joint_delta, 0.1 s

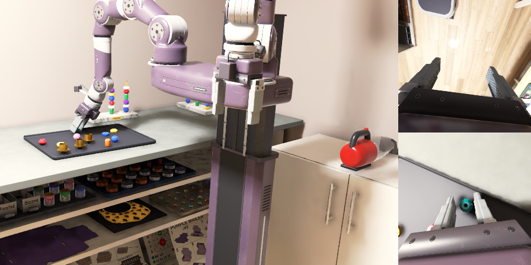R joints 82 61 27 93 159 33 -1, 165 -618 30, 26 -46 -85, -87 -49 0, 39. L joints 34 7 22 114 0 38 -34, 324 364 309, 0 0 -100, 0 100 0, 94. Torso joints 871. Base. Camera 1077 1025 534, -67 -69 -26, -72 69 5

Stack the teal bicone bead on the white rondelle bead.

R500511501490503503497500 B500500500
